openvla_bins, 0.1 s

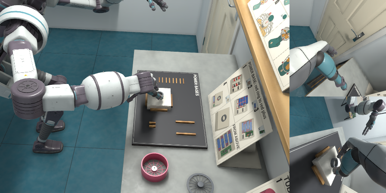R 65 -21 1484, 54 47 70, -26 -70 67, 26, tips 21 26 153, 22 88 154, 9 56 79. L 82 -507 1714, 60 79 -9, -50 29 -82, 119, tips 21 14 152, 30 -130 154, 6 -130 154. Base. Camera 1131, 4 -69 -72

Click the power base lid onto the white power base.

124 120 120 128 128 128 85 128 126 128 128 131 128 128 128 130 128 128 128 128 128 128 255 128 128 128 128 128 128 128 128 128 128 128 128
